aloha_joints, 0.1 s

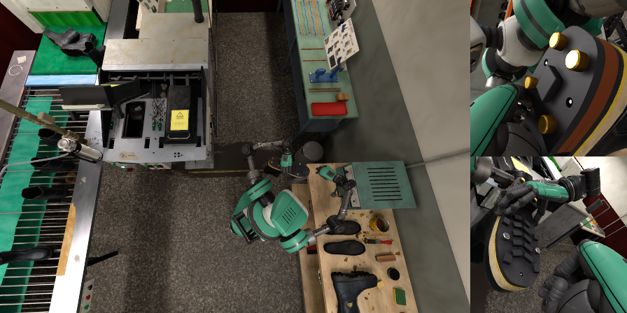R joints 107 15 -47 80 111 -89 -32, 451 72 1195, 7 25 -96, -27 94 23, 0, tips 21 44 81, 17 48 125, 7 44 74, -10 40 66, -22 38 60. L joints 82 72 -27 114 148 -108 -85, 325 234 1123, 25 -35 -90, 80 60 -1, 80, tips 21 -1 125, 21 -95 125, 4 -97 125, -12 -98 122, -27 -91 108. Torso joints 178. Base. Camera -170 201 2448, 16 22 -96, 83 -56 1
[1.435, 1.265, -0.471, 1.983, 2.582, -1.884, -1.485, 0.84, 0.021, -0.001, 0.125, 0.021, -0.095, 0.125, 0.004, -0.097, 0.125, -0.012, -0.098, 0.122, -0.027, -0.091, 0.108, 1.863, 0.257, -0.813, 1.401, 1.931, -1.547, -0.562, 0.00, 0.021, 0.044, 0.081, 0.017, 0.048, 0.125, 0.007, 0.044, 0.074, -0.010, 0.040, 0.066, -0.022, 0.038, 0.060, 0.178, 0.000, 0.000, 0.000]

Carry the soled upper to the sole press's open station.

[1.447, 1.260, -0.469, 1.985, 2.591, -1.885, -1.468, 0.68, 0.020, -0.057, 0.112, 0.021, -0.064, 0.124, 0.004, -0.081, 0.124, -0.012, -0.091, 0.123, -0.027, -0.093, 0.108, 1.862, 0.262, -0.811, 1.408, 1.933, -1.547, -0.558, 0.00, 0.022, 0.045, 0.081, 0.017, 0.048, 0.125, 0.006, 0.043, 0.074, -0.010, 0.040, 0.066, -0.022, 0.038, 0.060, 0.178, 0.000, 0.000, 0.000]
